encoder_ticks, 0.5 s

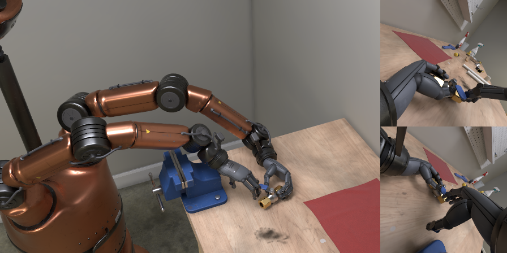R joints -33 65 7 67 -82 44 93, 614 173 38, 19 6 -98, 98 -8 19, 70, tips 13 -2 104, 18 80 106, 3 80 105, -10 81 102. L joints 16 64 -13 59 -88 -60 139, 694 199 34, 13 -98 -17, -98 -15 9, 24, tips 14 -19 104, 18 -53 103, 3 -59 105, -11 -63 102. Torso joints 46. Camera 1067 -769 1181, -42 64 -65, 88 47 -10
1675,2789,2127,2813,1117,2549,3107,70,13,-2,104,18,80,106,3,80,105,-10,81,102,2229,2781,1902,2716,1047,1363,3625,24,14,-19,104,18,-53,103,3,-59,105,-11,-63,102,46

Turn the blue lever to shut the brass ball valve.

1675,2785,2125,2820,1115,2548,3111,69,13,-2,104,18,80,105,3,80,106,-10,81,102,2234,2799,1894,2673,1023,1337,3657,22,14,-21,104,18,-52,103,3,-58,105,-11,-59,102,46
